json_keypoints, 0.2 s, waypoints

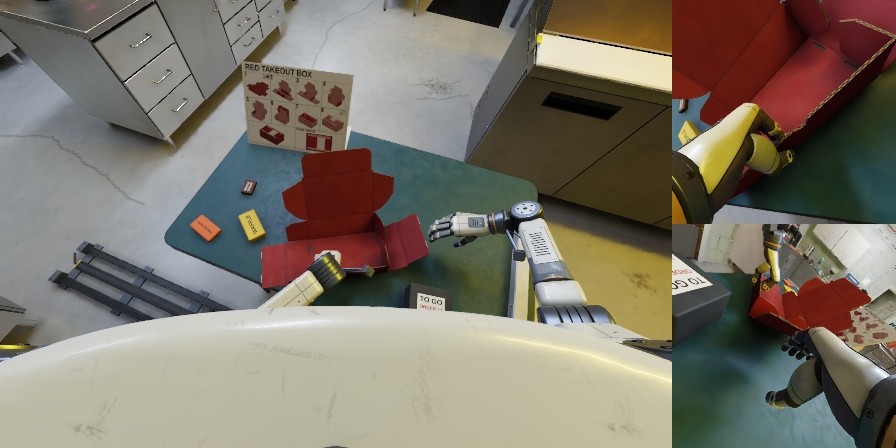R 443 -344 825, 3 26 -97, 16 95 26, 71, tips 15 4 125, 21 90 126, 4 90 125, -12 90 122, -27 90 109. L 348 7 771, -24 0 -97, -97 1 24, 0, tips 15 -33 123, 19 -46 124, 5 -45 123, -12 -47 122, -27 -49 109. Base. Head 0 62. Camera 112 1 1563, 47 0 -88, 0 -100 0
{"right": {"points": [439.9, -375.5, 941.0, 436.3, -387.7, 813.3, 450.5, -301.0, 837.0], "thumb": [14.6, 3.9, 124.5], "index": [21.2, 90.0, 125.6], "middle": [3.9, 89.8, 125.1], "ring": [-12.4, 90.0, 121.8], "little": [-27.4, 90.2, 108.9]}, "left": {"points": [377.2, 6.9, 887.3, 338.7, 7.4, 773.2, 358.1, 7.1, 768.4], "thumb": [14.5, -32.7, 123.0], "index": [18.7, -46.1, 123.8], "middle": [5.2, -45.0, 122.8], "ring": [-12.4, -47.4, 122.0], "little": [-27.3, -48.7, 109.3]}, "base": [0.0, 0.0, 0.000], "head": [-0.001, 1.082]}

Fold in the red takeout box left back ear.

{"right": {"points": [418.0, -352.2, 924.4, 417.2, -354.4, 796.1, 426.0, -269.2, 826.9], "thumb": [14.3, 4.0, 124.5], "index": [21.3, 89.4, 125.2], "middle": [3.9, 89.3, 125.1], "ring": [-12.4, 90.1, 121.8], "little": [-27.7, 91.8, 109.1]}, "left": {"points": [375.4, 5.1, 877.6, 335.9, 5.7, 763.8, 355.3, 5.4, 758.9], "thumb": [17.9, -57.8, 113.3], "index": [19.6, -33.6, 117.8], "middle": [5.1, -40.7, 120.5], "ring": [-12.4, -47.2, 121.9]}, "base": [0.1, 0.1, 0.000]}
